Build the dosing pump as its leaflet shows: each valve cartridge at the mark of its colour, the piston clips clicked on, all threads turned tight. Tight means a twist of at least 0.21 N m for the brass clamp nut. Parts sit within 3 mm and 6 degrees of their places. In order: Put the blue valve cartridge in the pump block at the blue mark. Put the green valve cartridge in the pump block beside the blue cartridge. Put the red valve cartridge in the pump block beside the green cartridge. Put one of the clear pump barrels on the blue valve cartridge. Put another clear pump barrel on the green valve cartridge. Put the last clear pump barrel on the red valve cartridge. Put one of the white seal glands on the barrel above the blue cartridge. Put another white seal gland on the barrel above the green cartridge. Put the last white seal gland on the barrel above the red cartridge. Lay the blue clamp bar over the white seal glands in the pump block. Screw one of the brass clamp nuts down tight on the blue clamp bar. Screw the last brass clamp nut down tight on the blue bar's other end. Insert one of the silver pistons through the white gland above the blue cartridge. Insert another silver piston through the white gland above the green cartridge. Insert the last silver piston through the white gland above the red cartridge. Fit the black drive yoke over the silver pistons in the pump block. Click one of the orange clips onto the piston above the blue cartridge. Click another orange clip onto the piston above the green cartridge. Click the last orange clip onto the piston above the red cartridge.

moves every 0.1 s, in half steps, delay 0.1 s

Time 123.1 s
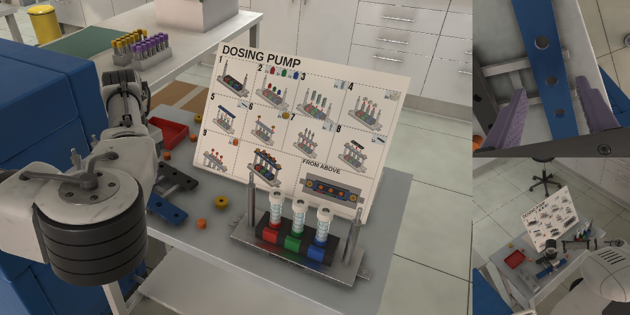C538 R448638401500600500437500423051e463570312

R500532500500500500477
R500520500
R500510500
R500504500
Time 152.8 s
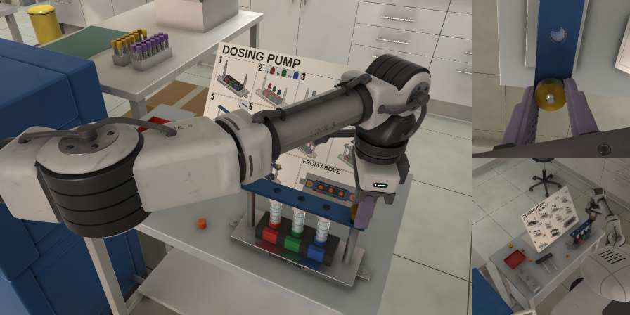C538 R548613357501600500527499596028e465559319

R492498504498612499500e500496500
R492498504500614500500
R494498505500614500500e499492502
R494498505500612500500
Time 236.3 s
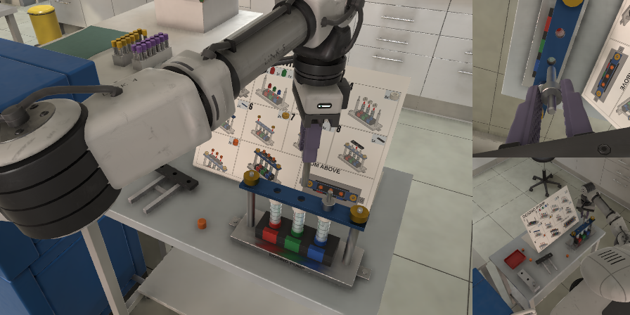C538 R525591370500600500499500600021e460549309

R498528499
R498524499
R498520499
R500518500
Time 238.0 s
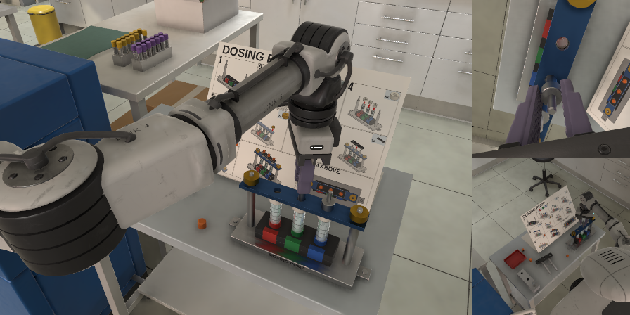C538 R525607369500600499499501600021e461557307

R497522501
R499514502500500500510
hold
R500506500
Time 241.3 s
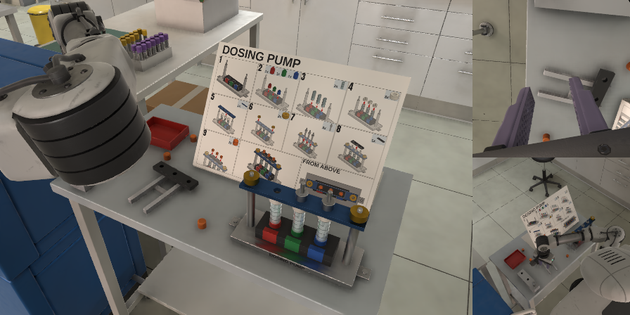C538 R427610409501600500520500598038e465546327

R414510536501506503500
R426508530
R445504523500504500500e500488563
R459502517e499490546
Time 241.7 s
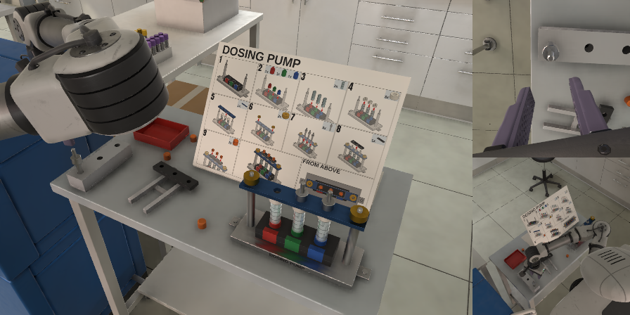C538 R411611415500600500523500597038e466544344

R478502510e499494525
hold
hold
hold
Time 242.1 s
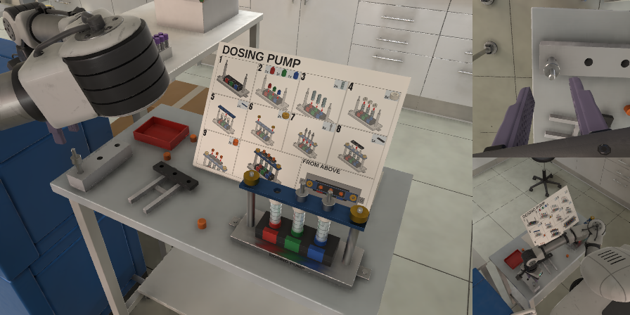C538 R408612416500600500524500597038e466543347

R499514502
R499530502
R497542501
R497546501
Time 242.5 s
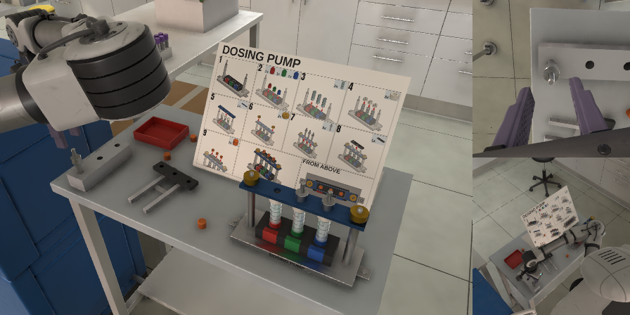C538 R408617417500600500524500597038e466546348

R498546499
R500542500
R500532500e503510503
R500524500502500501475
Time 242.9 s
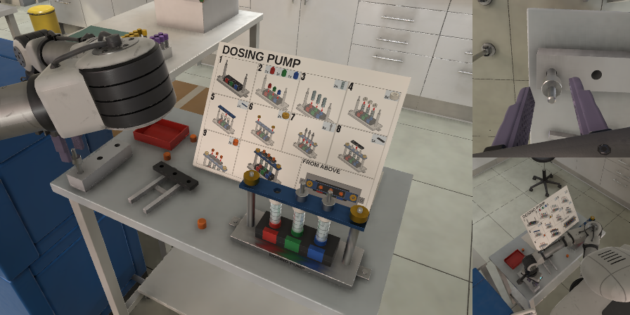C538 R408625417500600500524500597038e467550350

R500514500
R500508500
hold
hold
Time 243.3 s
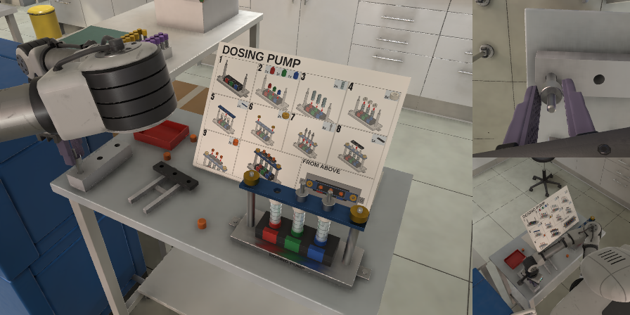C538 R408627417500600501524499597021e467551350

hold
R500486500498500499500
R500468500498500499491
R504446499
R516434495500502500500
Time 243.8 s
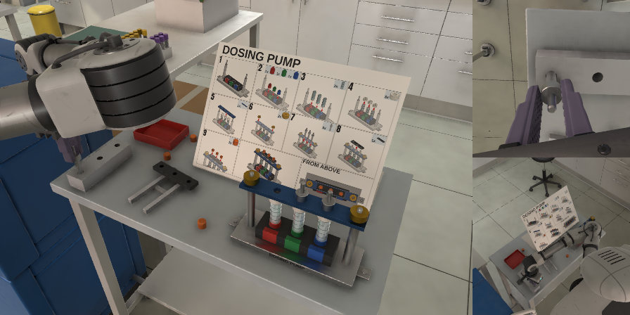C538 R408623417500600500524500597021e467548349

R546434485500504500500
R577444474498506499500e492474416
R596450467498508499500
R601454464500508500500
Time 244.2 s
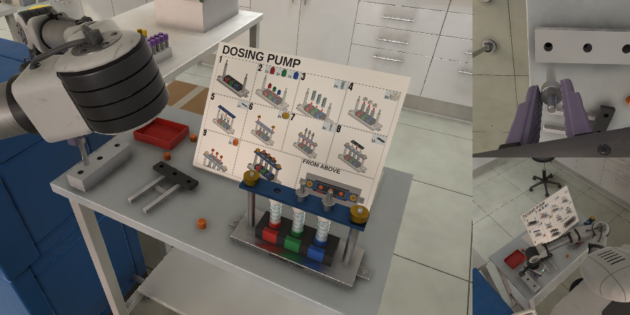C538 R417612414500600500526500597021e466545339

R602458462500508500500
R604460461498508499500
R604462461499510497500e479496431
R605464459501510498500e478494437
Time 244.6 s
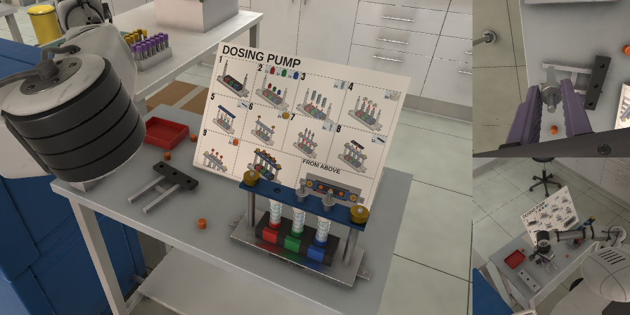C538 R438603406500600500532500595021e463544319

R605468459500510500500e479496445
R605470459498508499500
R605472457498508499500
R605472457499508497500
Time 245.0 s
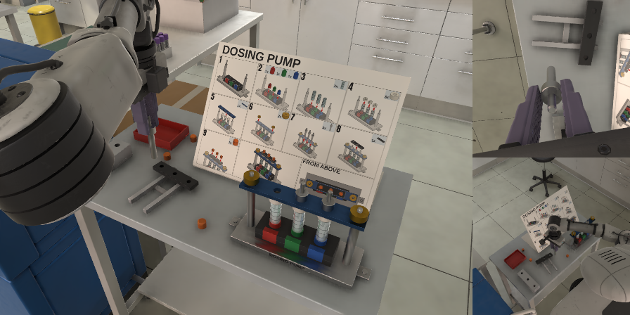C538 R462595397500600500538501592021e458544306

R605474457501510498500e488498477
R605478457500510500500e492496485
R606480455500508500500e496498492
R606482455498508499500
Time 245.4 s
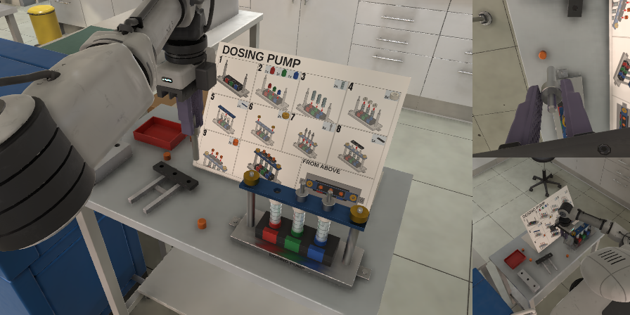C538 R481590389500600500544500590021e457544303

R606486455499508497500
R603490457499506497500e507502513
R591494461e508502515
R579498468e507498517
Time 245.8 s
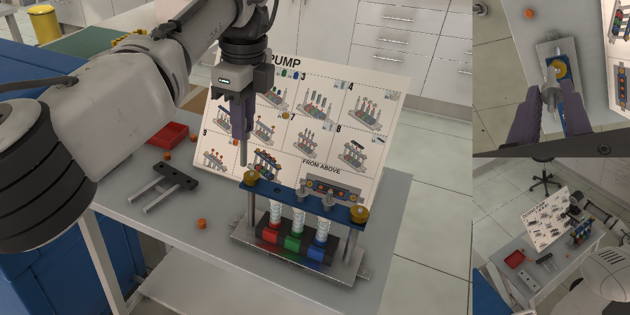C538 R505587379500600500549500587021e458545305

R555508479500500500500
R533516487
R514514494
hold
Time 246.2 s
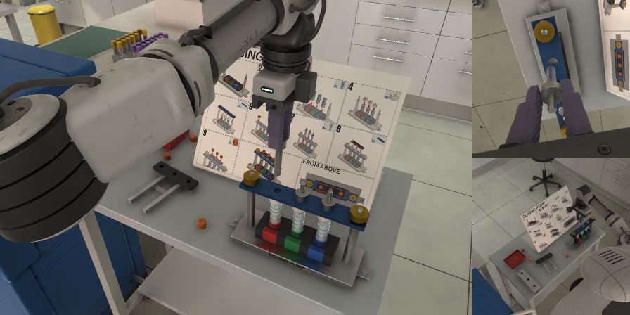C538 R515588375500600500549500587021e459546306

hold
hold
R499510504
R498520506
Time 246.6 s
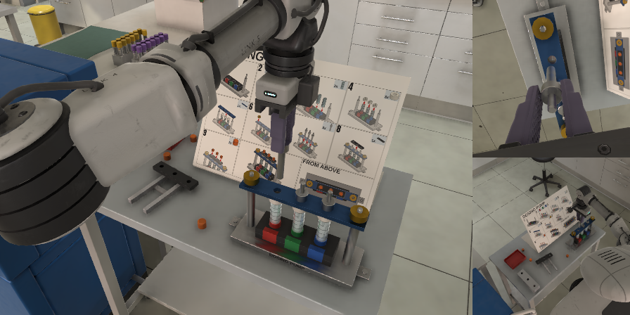C538 R516590375500600500549500587021e459547306

R499528504
R499528502
R499524502
R499520502
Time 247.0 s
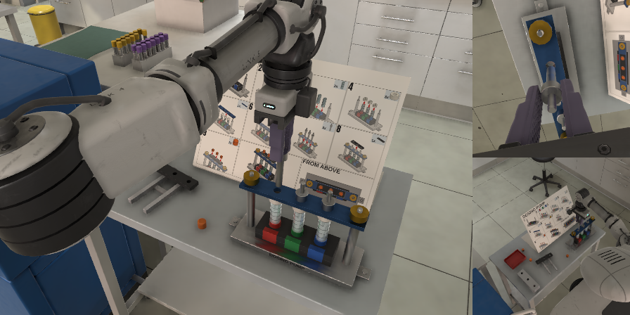C538 R516595375500600500549500587021e459550306

R500518500
R500518500
R500516500
R500516500
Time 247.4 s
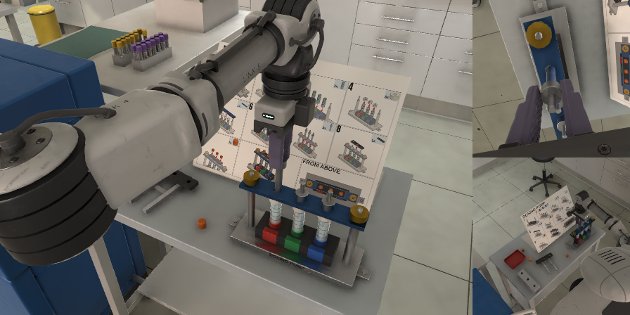C538 R516599375500600500549500587021e460552306

R500510500
hold
hold
R500512500e499498497
R500526500
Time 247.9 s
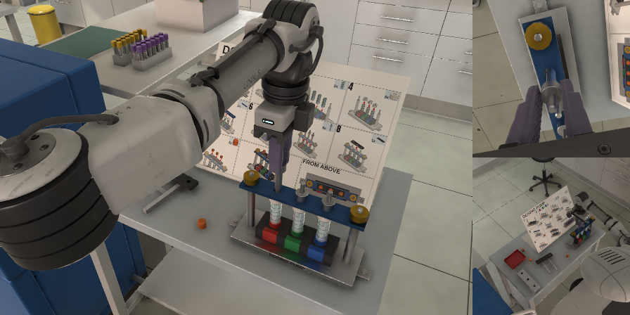C538 R516600375500600500549500587021e460553305

R500536500
R500540500
R500538500
R499532502
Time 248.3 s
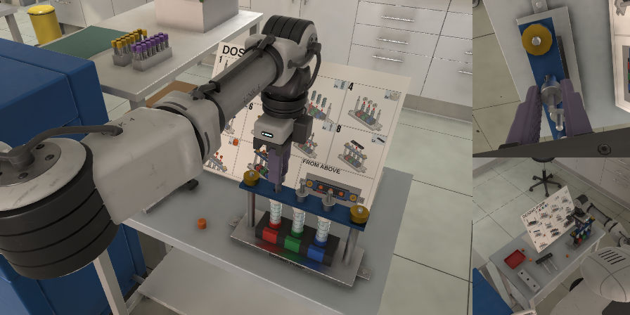C538 R516607375500600499549501587021e460555305

R499520502
R499514502501500498510
R502508501
R501506503
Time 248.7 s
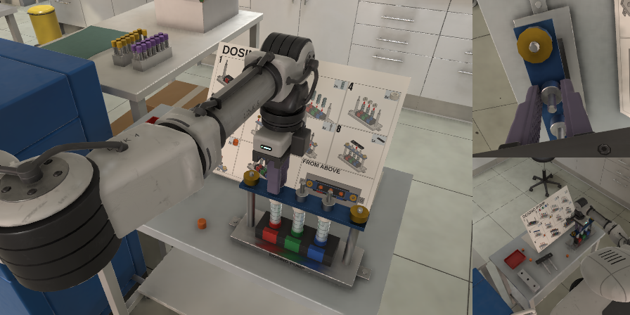C538 R515612375500600499549500587021e460558304

hold
hold
hold
hold
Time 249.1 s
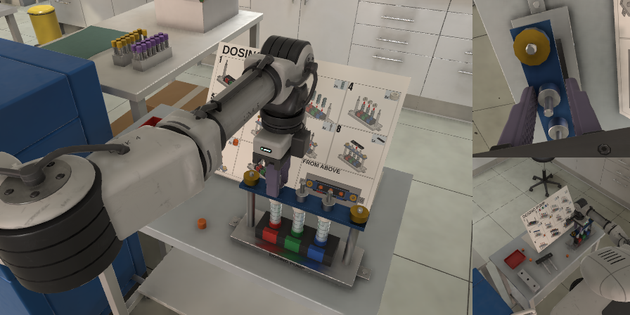C538 R516613376501600500549500587031e460559304

hold
hold
hold
R501484498
R498466499500500500513e499478502
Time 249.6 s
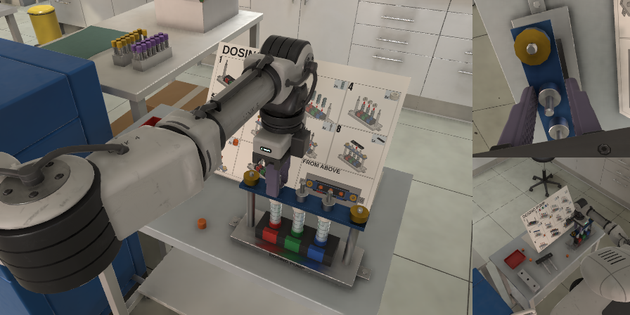C538 R516613375501600500549500587031e460559304

R492448504e499468504
R481446515e498468506
R453468536500502500492e500480506
R426498557499506502500e502494507
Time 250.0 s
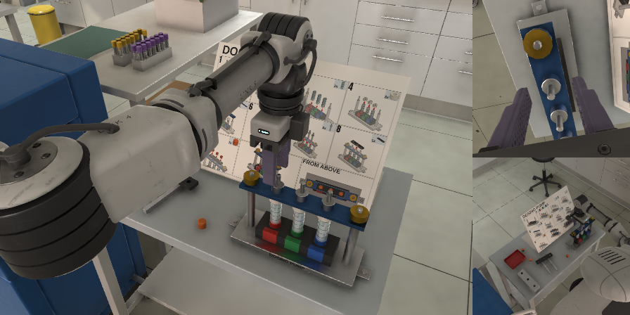C538 R514604377501600500549500587044e459553305

R412520567500508500500e505504510
R412530569502510501500e509508518
R412538569502510501512e512512523
R414544568501510503500e514514529
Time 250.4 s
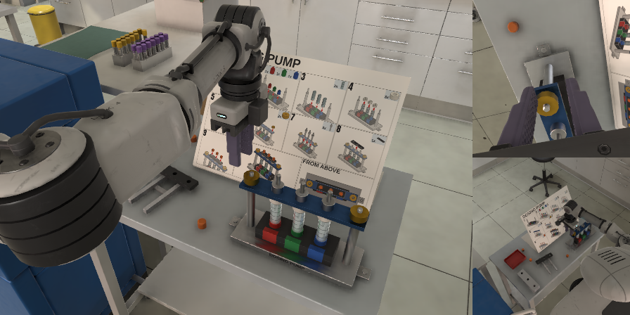C538 R497606389501600500553500585031e460553307

R417550566500510500500e516516536
R417552565500512500500e519522541
R419556565502510501500e517522545
R424556562502508501500
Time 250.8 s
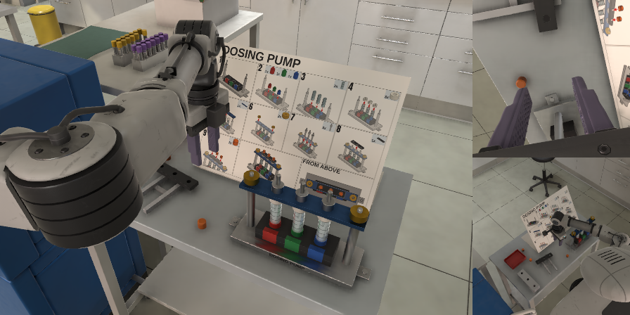C538 R478617404500600499561500579044e464558317

R432550557502506501500
R442540551
R457528539
R468518528
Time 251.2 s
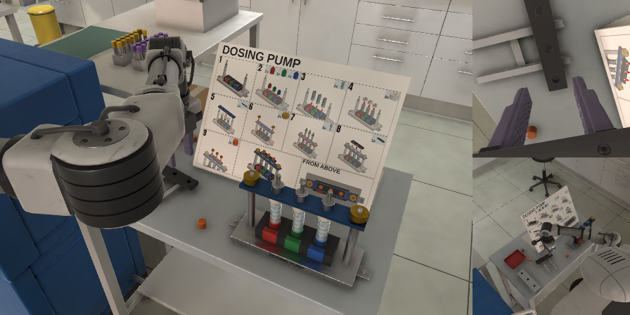C538 R465627416500600500563500577044e467562326

R483508516
hold
hold
hold
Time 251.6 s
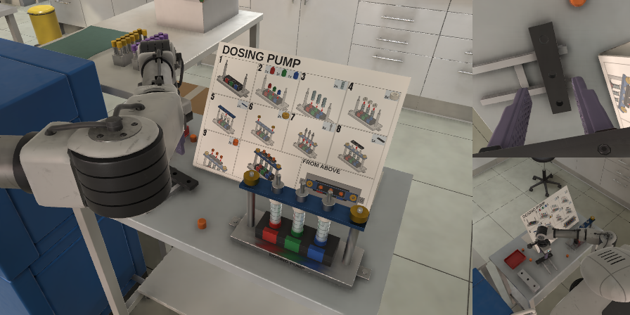C538 R461629418500600500563500577044e468563328

hold
R502518501e501502504
R502536501e501508504
R500548500
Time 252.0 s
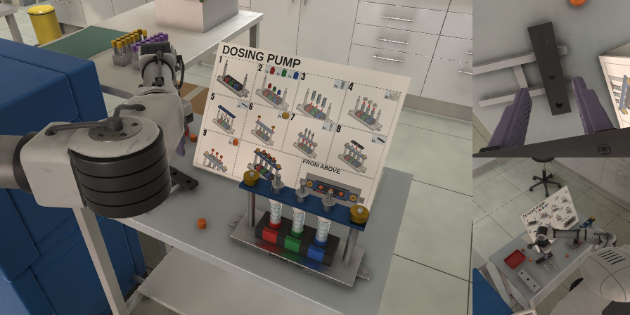C538 R462631418500600500563500577044e468563328

R500548500498498499500
R500542500
R500534500500500500475
R500522500
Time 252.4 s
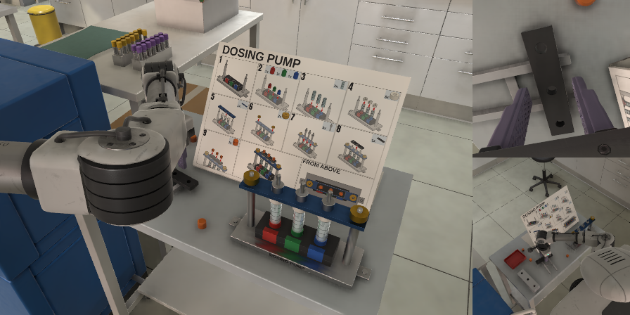C538 R462640419500600499563500578044e468568330

R500510500
hold
R500500500
hold
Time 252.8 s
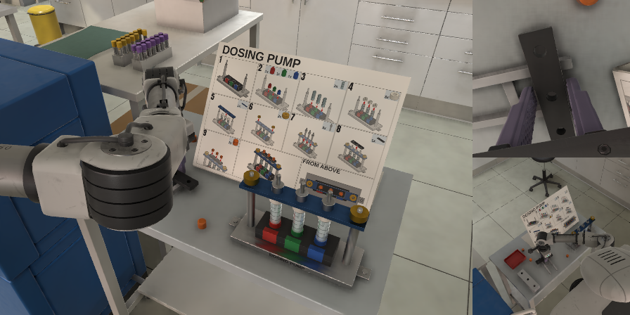C538 R462642419500600500563500578028e468569330

hold
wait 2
R500486500
R501470498
R506452487500498500500
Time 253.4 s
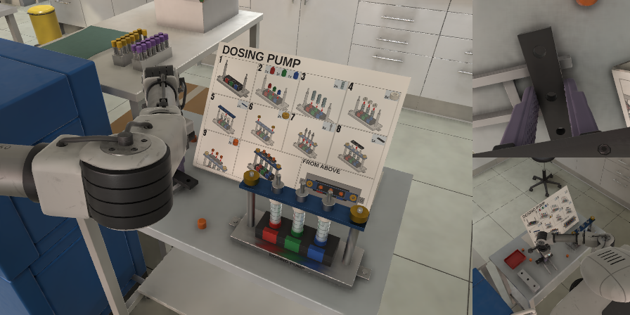C538 R462640419500600500563500578028e468569330

R513444471e494462465
R524436451500496500500
R529432434500496500500
R535434421500494500500
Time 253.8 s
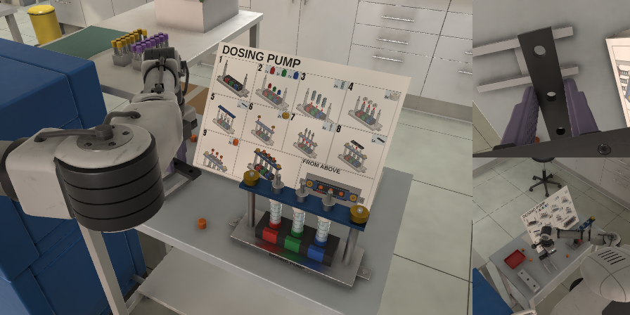C538 R465628411500600500561500579028e467562323

R540438416500494500500
R545442414497494501500
R549448415497494501500e465474429
R559452416499494502500e465476437
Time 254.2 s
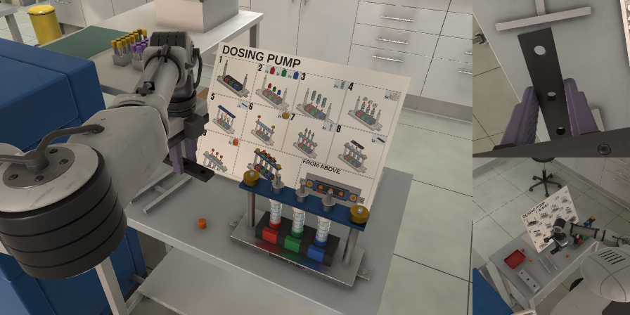C538 R474616394500600500558500582028e461557306

R566456420500494500500
R575462425500494500500
R581466433498494499500
R590468440498494499500e492488491
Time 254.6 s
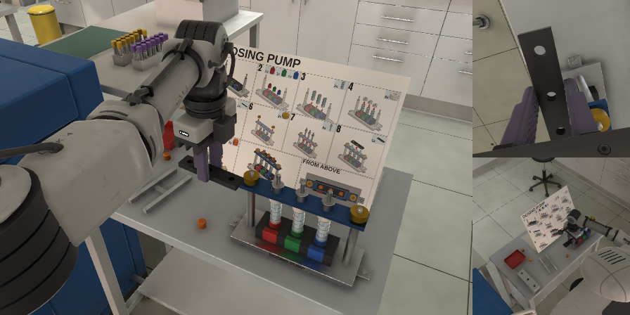C538 R490606376500600500554500584028e453554294

R596468448498494499500e501488504
R598470455498494499500e508488515
R596474460e512492523
R587478468500496500500e515492526
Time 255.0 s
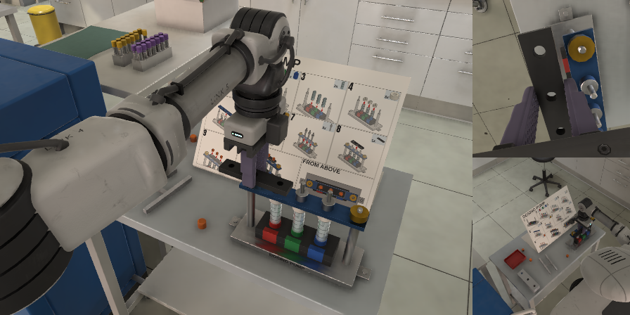C538 R510600367499600500550501586028e454551296

R575486475
R551498482499498497500
R530512490499498497500
R513512498
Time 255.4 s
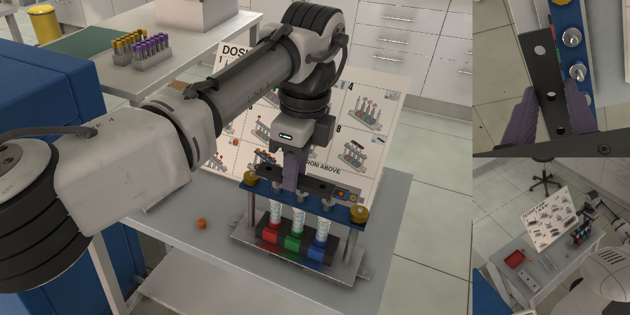C538 R521599362500600500549500587028e457552300

hold
hold
R500498500
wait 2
R505502510
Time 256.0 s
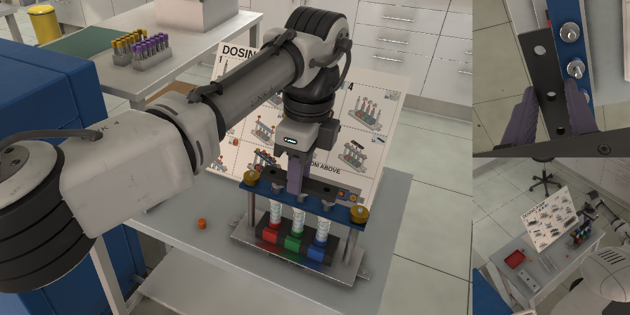C538 R522599362500600500548500587028e457552300

R509506518
R511508524
R513508525
R512508523
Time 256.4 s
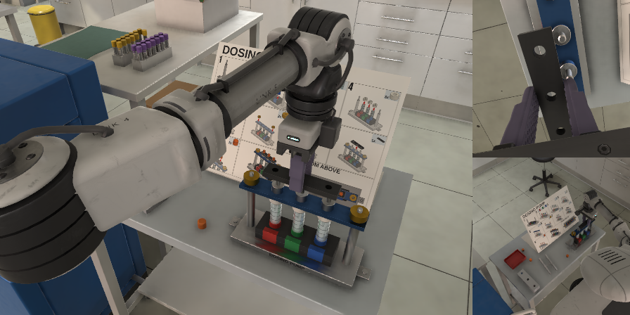C538 R524601366500600500548500587028e459553305

R509510518
R507512511
R504510508
R501508504
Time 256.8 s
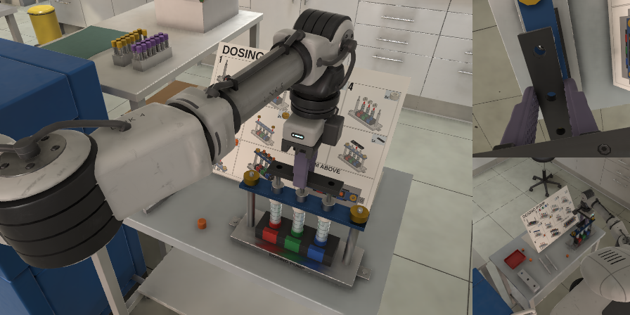C538 R526603369500600500549500587028e461555307

R499508502
R500508500e497496497
R501508498
R501506498
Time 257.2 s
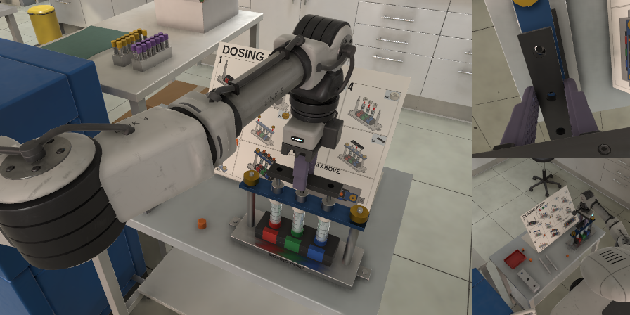C538 R526604370500600500548500587028e461555307

R500506500
hold
hold
R500500500
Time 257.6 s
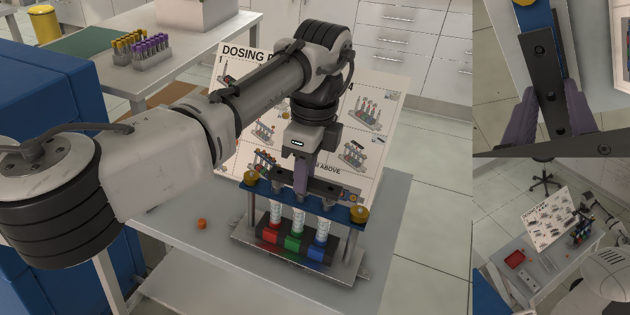C538 R526605370500600500549500587028e461555307

hold
R500502500
R500510500
R500516500
R500518500
R500514500
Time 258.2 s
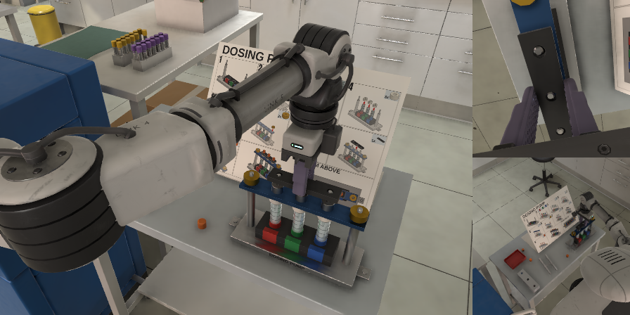C538 R526608370500600500549500587028e461556307

R500510500
R500506500500500500510
R500504500
hold
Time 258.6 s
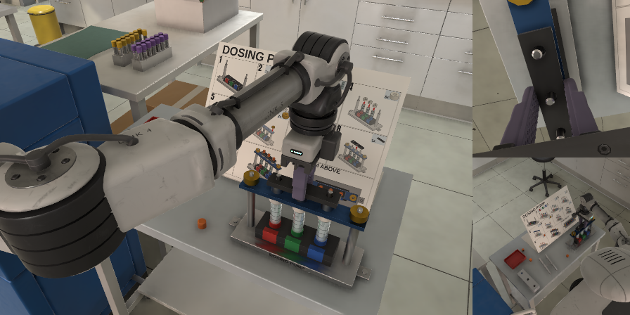C538 R526610370500600500549500587028e461557307

hold
R500502500
hold
hold
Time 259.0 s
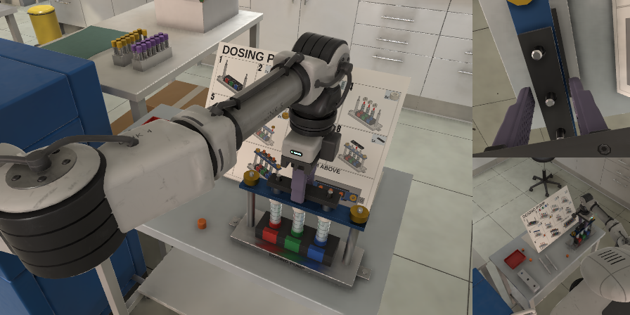C538 R526610370500600500549500587038e461557307

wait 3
R500484500
R495468503500500500497
R477458514
R452460525e493474489
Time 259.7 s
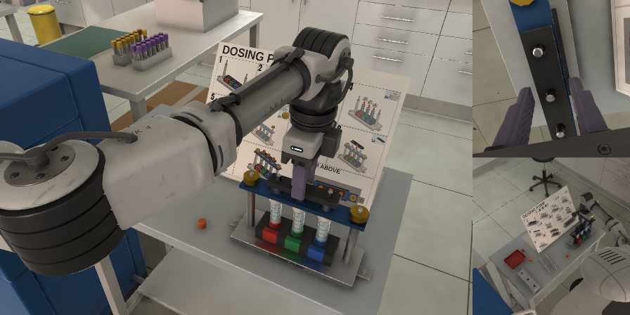C538 R525606370500600500549500587038e461555307

R426472538e487476481
R407488545e488486479
R397508542e488496477
R395524537
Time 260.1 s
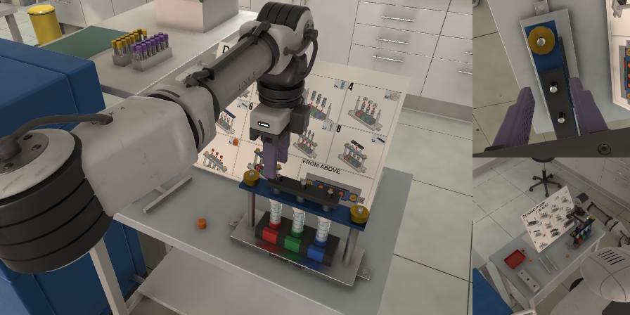C538 R512601377501600500548500587038e459552304

R398546525
R404562519502500501500
R417578510e493534477
R431588506e493536481
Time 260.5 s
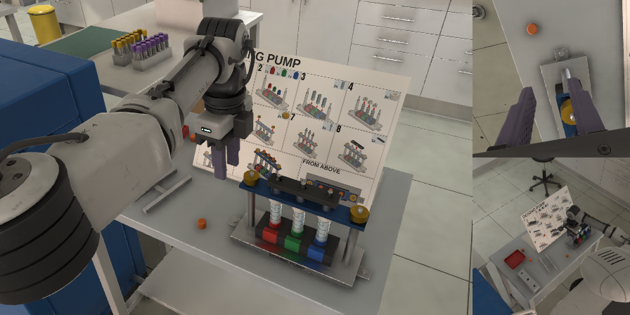C538 R491610382501600499549500587035e457555299

R451588502e497538489
R468580501e500540494
R485562502e501532498
R494546500e502524501
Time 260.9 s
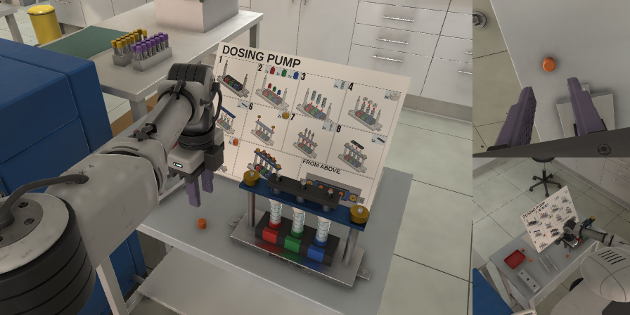C538 R480627383500600500549500587035e456563296

R497524501
hold
R500500500
hold
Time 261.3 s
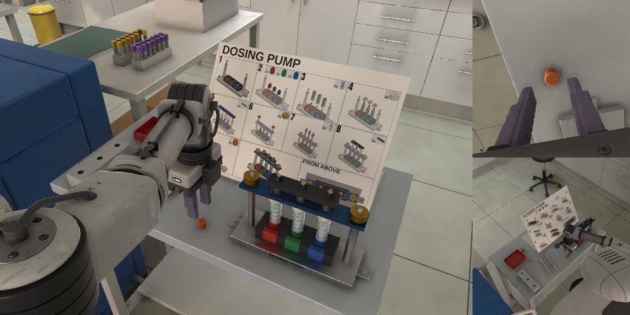C538 R479633383500600500549500587035e456566296

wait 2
R502514501
R502528501
R500538500
R500536500
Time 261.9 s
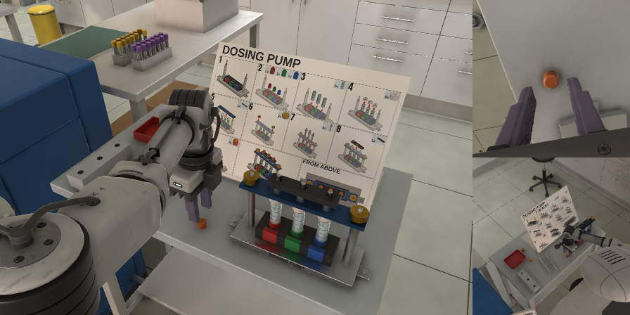C538 R480638383500600500549500587035e456569296

R501532498
R500526500502498501466
R500518500
R500508500500500500500
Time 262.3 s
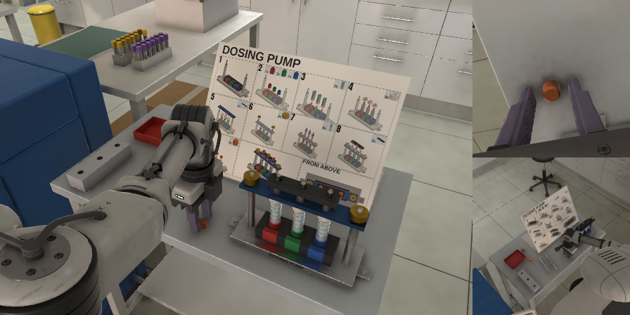C538 R480644383500600500548500588035e456572296

hold
R500500500
hold
hold
R500488500
